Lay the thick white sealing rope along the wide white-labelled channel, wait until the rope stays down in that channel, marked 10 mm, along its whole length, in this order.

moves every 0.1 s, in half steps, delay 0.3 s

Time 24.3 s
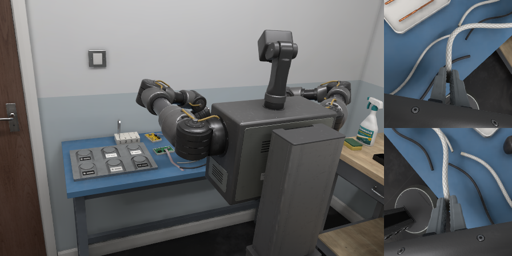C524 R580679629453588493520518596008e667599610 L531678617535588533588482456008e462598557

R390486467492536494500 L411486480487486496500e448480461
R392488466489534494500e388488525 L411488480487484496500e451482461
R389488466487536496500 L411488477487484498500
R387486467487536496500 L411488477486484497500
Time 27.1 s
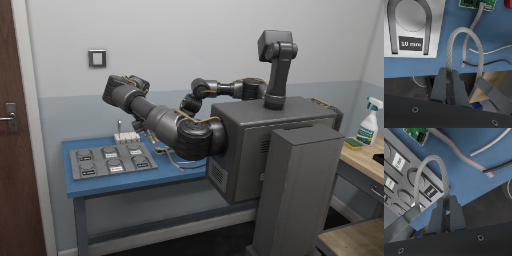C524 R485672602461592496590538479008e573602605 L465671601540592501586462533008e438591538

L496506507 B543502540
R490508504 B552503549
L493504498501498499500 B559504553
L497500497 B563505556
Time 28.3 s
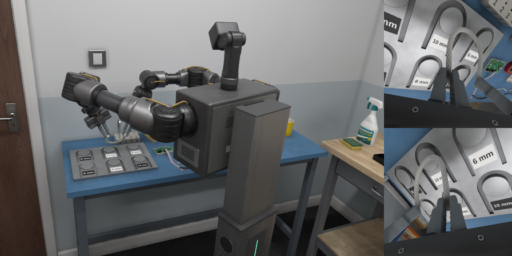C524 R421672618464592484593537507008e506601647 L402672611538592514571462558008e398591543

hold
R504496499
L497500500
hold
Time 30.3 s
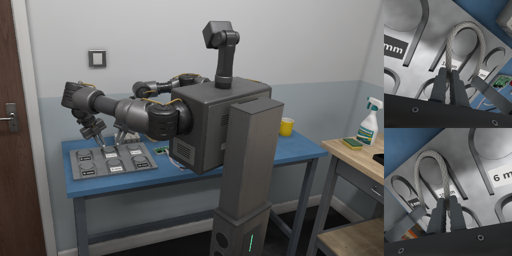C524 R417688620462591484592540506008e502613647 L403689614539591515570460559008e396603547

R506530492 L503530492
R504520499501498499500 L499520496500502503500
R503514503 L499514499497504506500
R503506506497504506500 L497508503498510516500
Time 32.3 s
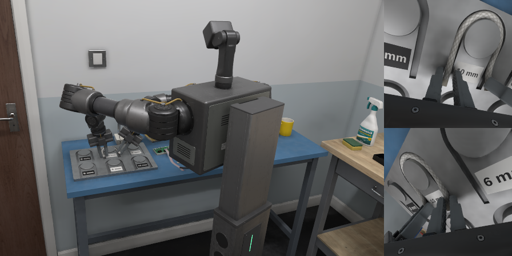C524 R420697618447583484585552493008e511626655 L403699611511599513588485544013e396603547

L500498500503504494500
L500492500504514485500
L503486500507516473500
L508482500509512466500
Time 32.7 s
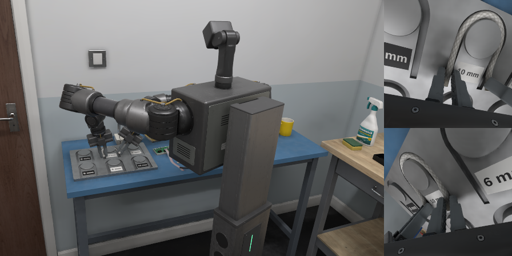C524 R420697618447583484585552493008e511626655 L403698611512598513588484544013e396603546

R500500500 L516486499509506463500
L518492502508504465500
L516502502505502473500
L510512502
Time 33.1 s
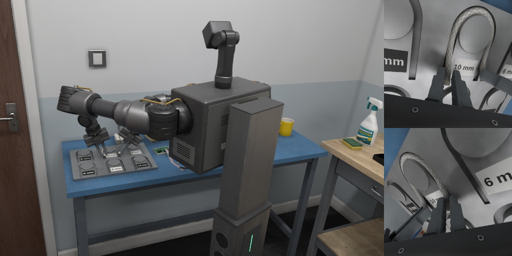C524 R419697618447584484585552493008e511626655 L405696611535592517585461534013e394605543

L506514500
L503512500
L501508499
hold
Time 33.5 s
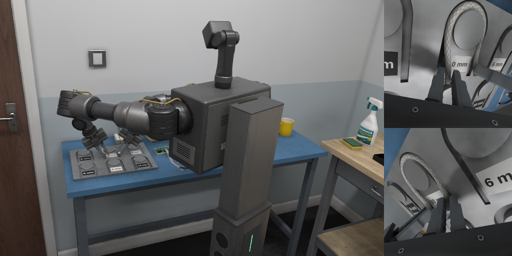C524 R419697618447584484585552493008e511626655 L406697611543588518582453533013e394609543

L500502500
hold
hold
L497498500504496510500
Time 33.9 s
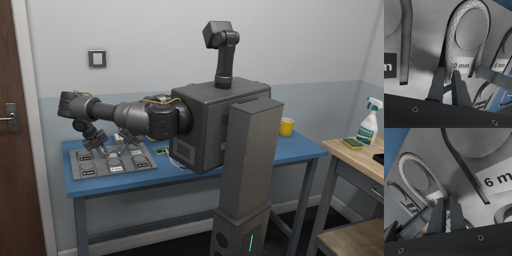C524 R419697618447584484585552493008e511626655 L406698611543588518582453533013e394609543

L494496500511492520500
L492496500515490527500
L490498498514490529500
L489500497515490530500
L486500497515490530500
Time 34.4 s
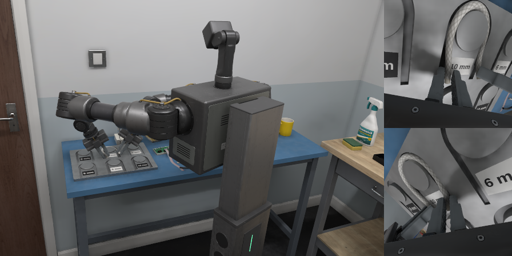C524 R419697618447583484585552493008e511626655 L406698611535591523584459534013e392609537

L483500497515492530500
L483500497514494529500e493490479
L483498497508496520500e496492487
Le499492496
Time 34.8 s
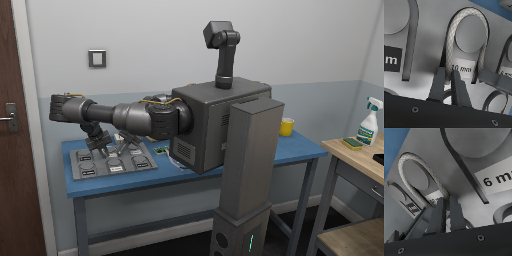C524 R420697618447583484585552493008e511626655 L405698611516593534589471536011e389609530

hold
hold
hold
L493498498501498499500
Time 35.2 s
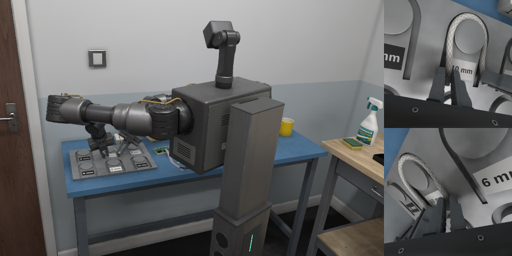C524 R420697618447583484585552493008e511626655 L405698611507592539591478536011e389608529

R497502500 L496496499504498490500
R496502499503494492500 L494494497509500480500
R496502499507488485500 L493494496510500473500
R496500499509482478500 L492492494512500472500
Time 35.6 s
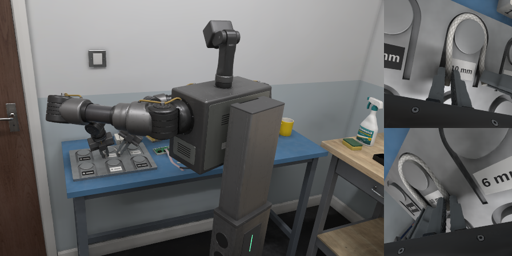C524 R420697618447583484585552493008e511626655 L405698611509591541590475536013e389608528

R497502497512480475500 L487494493512500472500
R499502499510480473500 L487496493509500480500
R501502499510482476500 L493498496506500486500
R503500500506488483500
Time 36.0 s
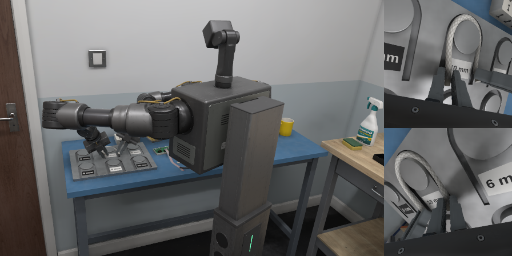C524 R419697618460590484591541505008e503620648 L403696611525584547583456534013e387612521

hold
hold
hold
hold
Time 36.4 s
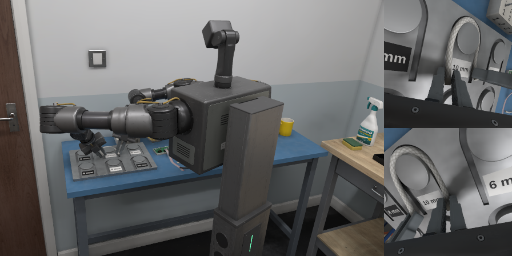C524 R419698618472595485594530514008e497616639 L402696610531581549580450533013e387613519

L503502500489508497500
L504502501475514494500
L507500504468518492500
L507500504468518492500
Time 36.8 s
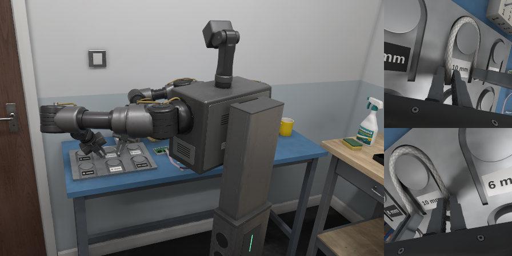C524 R419698618472595485594530514008e497616639 L403697610532582547580450533013e387613520

L504498501479512495500
hold
R499498499 L500500497497500500500
hold
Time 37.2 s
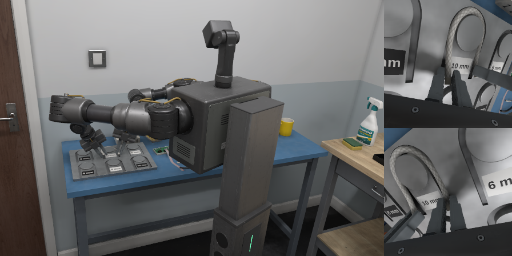C524 R419698618472595485594530514008e497616639 L404696611540588527582453533013e391609536

hold
hold
L500500500500500500507
hold
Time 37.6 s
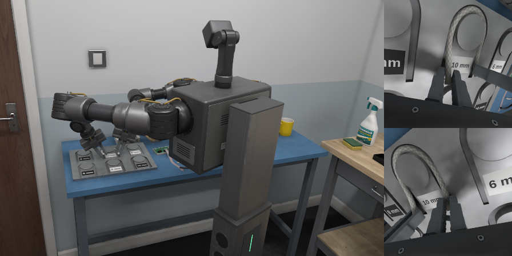C524 R419698618472595485594530514008e496616639 L404696610540588526582453533013e391608536

hold
hold
L500496500
L497490497
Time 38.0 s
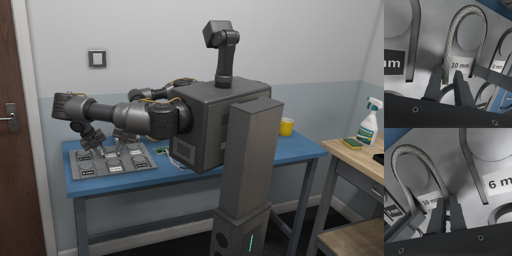C524 R419698618472595485594530514008e496616639 L404697610540588526582453533020e391608536

L492480494
L489474491
L490476493
hold
hold
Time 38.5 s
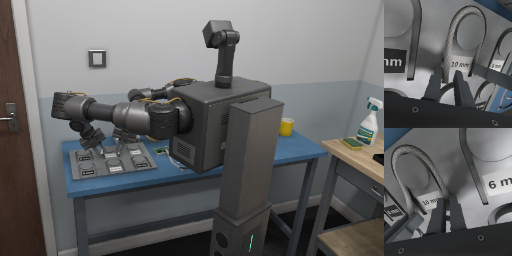C524 R419698618472595485594530514008e496616639 L402694610540588526582453533020e391606535

hold
hold
hold
hold
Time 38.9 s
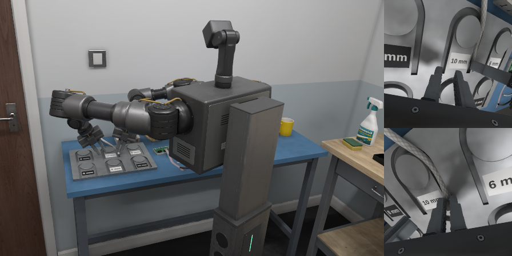C524 R419698618472595485594530514008e496616639 L402692609540588526582453533020e391605535

hold
hold
R503494494503490500500 L486490494500502503516
R504488490508482500500 L473480487500504506500
R506478486513470499500 L459470481503508509500
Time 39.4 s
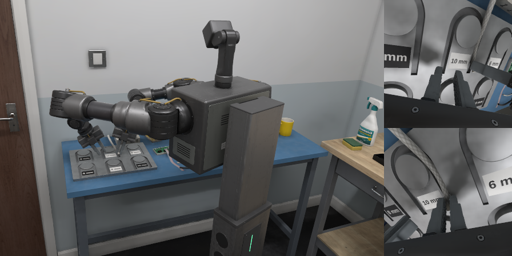C524 R419698618472595485594530514008e496616639 L402692609540588526582453533020e391605535

R506470483516464499500 L455466479504512510500
R504464485516460499500 L451466478504514513500
R504464487517462500500 L452468479504514513500
R504464490516462502500 L455472479504516513500
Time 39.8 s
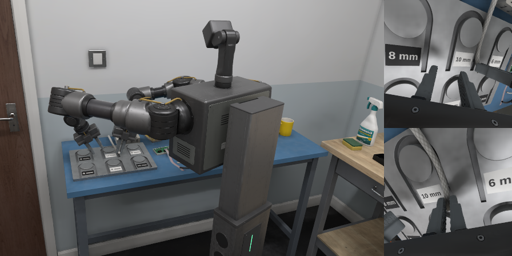C524 R420694616475596487590528532008e495611637 L395687606537589525585457529036e390601533

R503462489517462503500 L459474481504516513500
R500460489517460503500 L459474481507520513500
R499458490518460505500 L459474481510524513500
R500456492517460506500 L459476481511528511500
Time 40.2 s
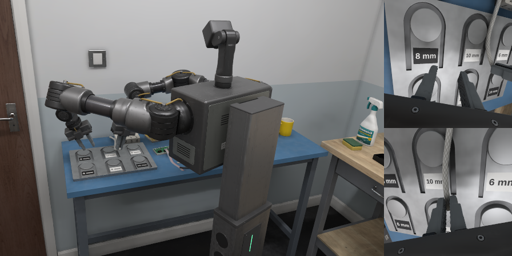C524 R420687613477597492579524557008e494604636 L386682602532592524591463518036e390595531

R499456493517462509500e506452503 L462478484511530511500
R499456496517462509500e507448502 L466480485511528511500
R497456497515462510500e507452502 L468480487510528510500
R497454497515460510500e510460507 L468480487511528509500
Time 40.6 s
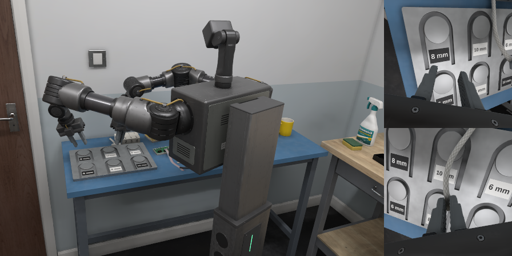C524 R420679612474597497559518578008e493595635 L378677599529592526595470499036e390591529

R497456497514460512500e514460512 L471484487513528507500
R496454499513462513500e515460513 L472484488513526507500
R494454497513462513500e518464516 L473484490513526507500
R496454499511462514500e519466520 L473484490511526506500e500502500
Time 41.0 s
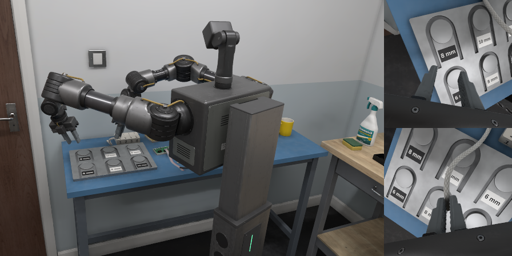C524 R419670611468595499536513593008e495587636 L372674596528592527595477479036e390588527

R496456499511460514500 L475486491513526504500e500512506
R496456501508462517500 L476490493513526504500e500510506
R494460500507460516500 L477490494513526504500
R496462501504460516500 L477490494513528504500
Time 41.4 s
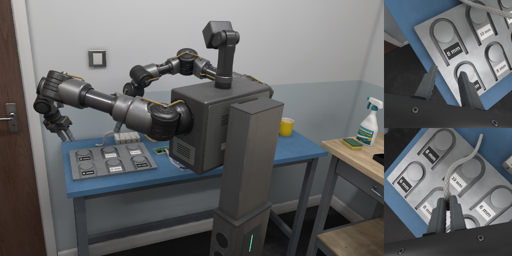C524 R419662611460592498510507599008e499580639 L367671594530591530591483461036e390588527

R497466503503460514500 L480490494514528503500
R497468506500460514500 L482492493514526503500
R497470506500458514500 L483492494514526503500
R494472506498458513500 L483494494513526502500
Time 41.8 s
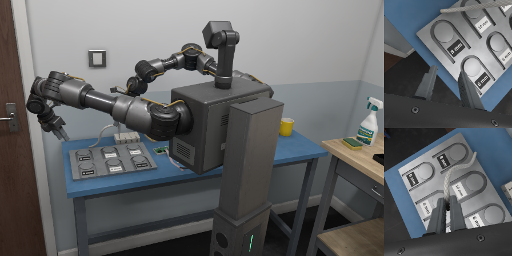C524 R418654611452587489483503599008e504576645 L362669593533589532582489444036e390588529

R496476507497460511500 L485494496513526502500
R497480508496464510500 L489496497513524502500
R498486507497470508500 L490496498510520502500
R499492504499482504500 L496498499506512500500
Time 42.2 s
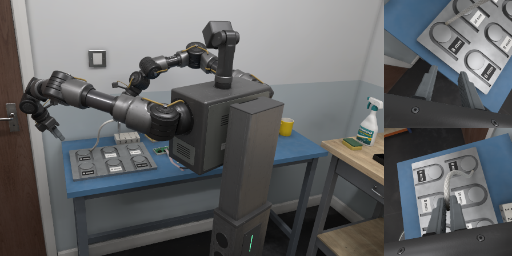C524 R417649612450583476457501590008e509575650 L359668592538586534571496430036e391590531

L499500499
R500500497500498500500
hold
R500500500
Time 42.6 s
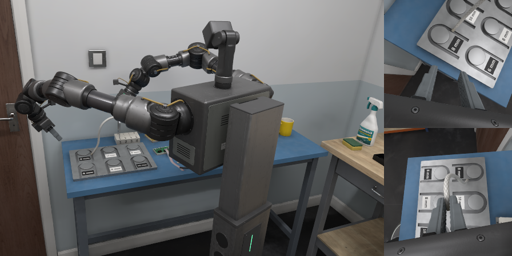C524 R416647613451581467444500583008e510576652 L358667592541585534564500423036e391591533

hold
R503494494499496501500 L506500489499498499500
R507482482499490501500 L513500468499492496500
R512472463497484503500 L525500440496486493500
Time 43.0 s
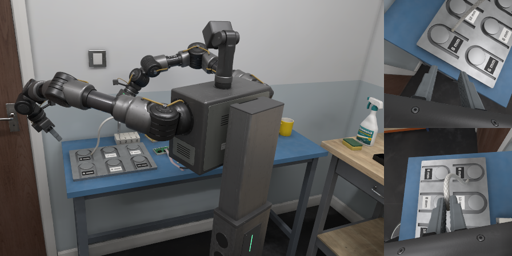C524 R416647613451581467444500583008e510576652 L358667591541585534565500424036e391591533

R516466445497476503500 L534498417495478489500
R524470430497470503500 L540500403493474484500
R527480421497466503500 L543500400495474483500e489508368
R528490414496466504500 L543502403493474482500e495518371
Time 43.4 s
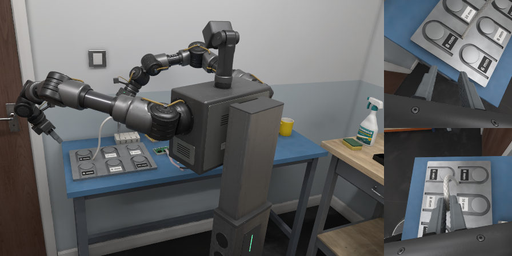C524 R418643607454580461436500577008e511574652 L362668582541584536571495429036e388587519

R528496409496464504500 L544506405493472482500
R530500410494464503500 L548508406493472479500
R530504413494464503500 L555510408496472476500
R528512423494466503500 L559512412499472476500
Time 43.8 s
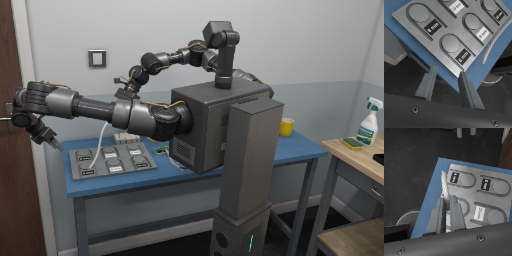C524 R423640591462578450421500561008e509573649 L370668563543581540581484444036e387590493

R525524431494468503500 L562518418499470476500
R523540449496472501500 L568522423500470475500
R519552473499476501500 L570524429500470475500
R520564503503480500500 L575530433502470476500
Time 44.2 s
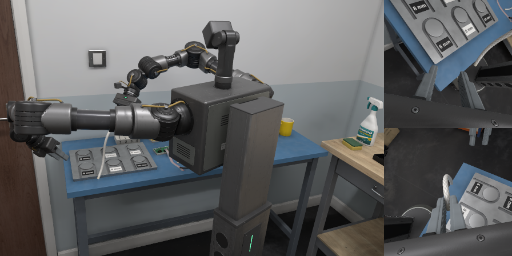C524 R428643576473575440409500541008e505576645 L381671546547575548587470461036e392597469

R524574524507484499500 L577534442503470477500
R529584541510488496500 L580538453505472479500
R532588553513492496500 L578540463506474480500
R532588561513494496500 L571538478506476483500
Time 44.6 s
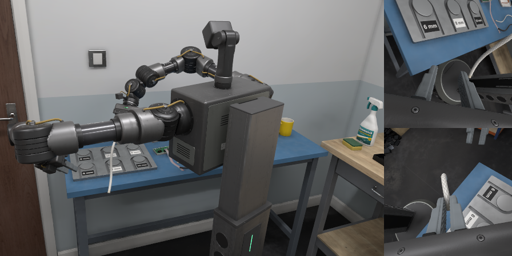C524 R432654574482576438404500527008e502582644 L394676533547567558588457478036e403605448

R529582567513494496500 L560534492506480486500
R527582574513496496500 L554532504506482489500e519498479
R524578577514496497500 L551530512506484492500e506494492
R524578577517496497500 L555532516506484492500e497490500
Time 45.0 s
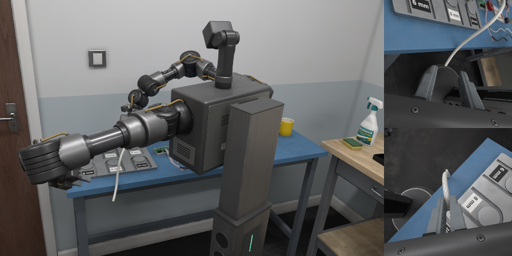C524 R438671585487581443402500522008e503587647 L408684528544559568584447491036e413609436

R526576575517496497500 L559532521506482492500e489494508
R522568568516498496500 L558532519507484493500e484498515
R516552557514500497500 L548526518506488494500e483502517
R509532536510500499500 L532516513
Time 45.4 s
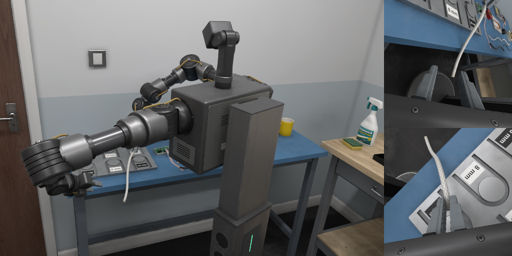C524 R443686599490587451402500519008e504592650 L419690531540554574582442498036e413607436

R504514516 L515508504
hold
L501500499
hold
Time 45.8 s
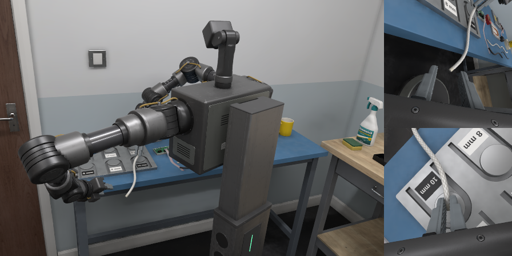C524 R445694607491590457402500519008e504594650 L426694533537551578580440501036e410608439

hold
hold
L507504507503508506500
L515508513506518509500
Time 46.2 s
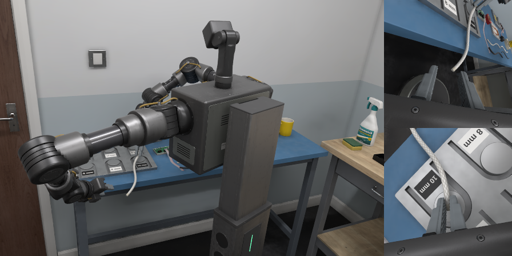C524 R445694607491590457402500519008e504594650 L426694533537551578580440501036e410608439

L522514517507526513500
L525516520508530514500
L528516520508532517500
L529514522508534517500
L528516520507534516500
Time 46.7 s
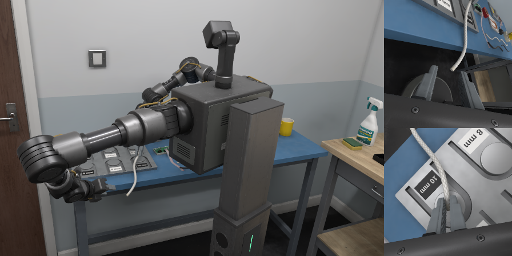C524 R445694607491590457402500519008e504594650 L429696535543551575583446489036e406610444

L527516522507534516500
L527516522507534516500
L527516519507532516500
L524514516508528514500
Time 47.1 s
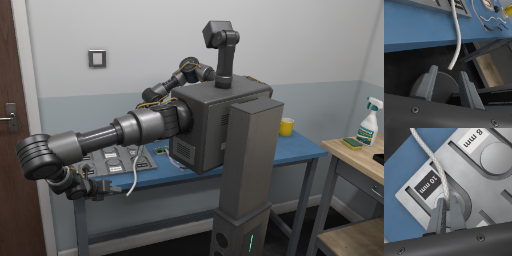C524 R445694607491590457402500519008e504594650 L434699540554552567584456467036e400613452

L518512513505522511500
L511506509503514506500
hold
hold
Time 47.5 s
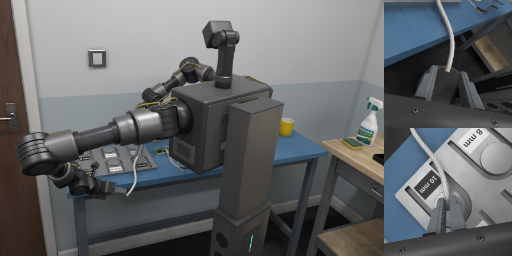C524 R445694607491590457402500519008e504594650 L439702543561554558579466449036e396615460

hold
L510506507500500500486
L517514514
L524520519
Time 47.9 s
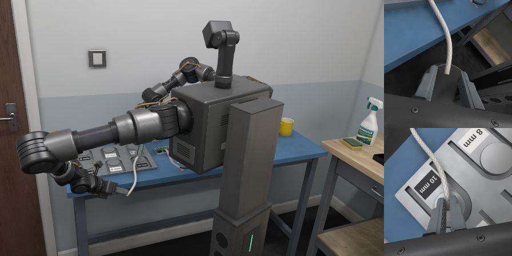C524 R445694607491590457402500519008e504594650 L440702544562555555577468445036e396616461

L521520519
L515512513
hold
hold
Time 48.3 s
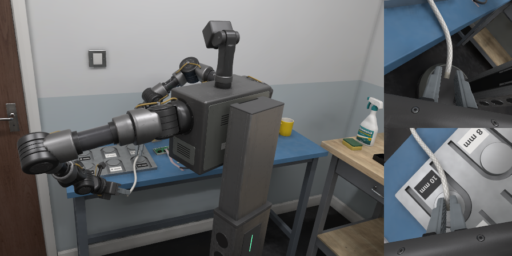C524 R445694607491590457402500519008e504594650 L443705547563555555577468445022e394619466

hold
L500500500501500501478
hold
hold
hold
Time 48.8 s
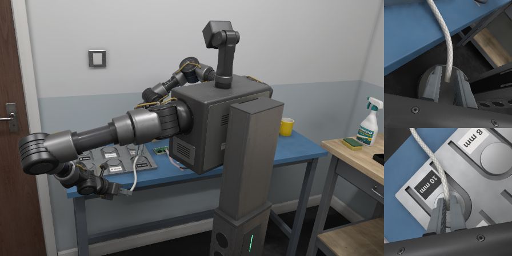C524 R445694607491590457402500519008e504594650 L444706548562555555577468445022e394619466

hold
hold
R503498500501504499500 L499488501500498500500
R506494500504512496500 L496470501501496499500
R508488500507522493500 L490448504503492497500
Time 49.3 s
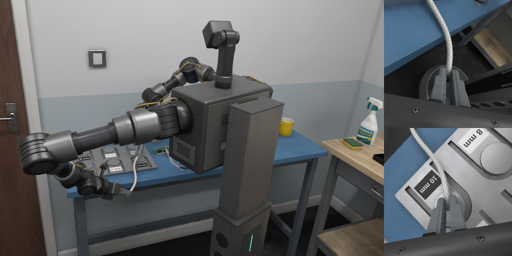C524 R445694607491590457402500519008e504594650 L444706548562555556577469445008e394619466

R511482500510532490500 L483434508503490497500
R511480500510536490500 L479430512501488496500
R510480502509538489500 L474432517500488497500
R507482504507540487500 L473438521499488499500
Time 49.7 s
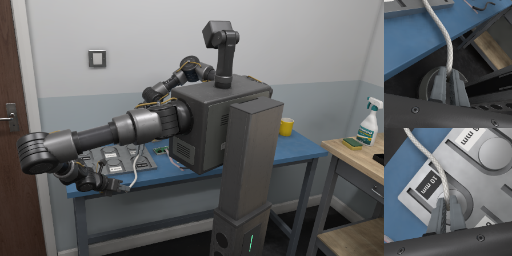C524 R447692607490592462405503532008e505592651 L442698548560554559579468448008e396616461

R503484506507540487500 L471442525499488499500
R500484506506540489500 L471448528496488499500
R498484507503538489500 L471454531494488500500
R497484508503538489500 L468458533494488500500
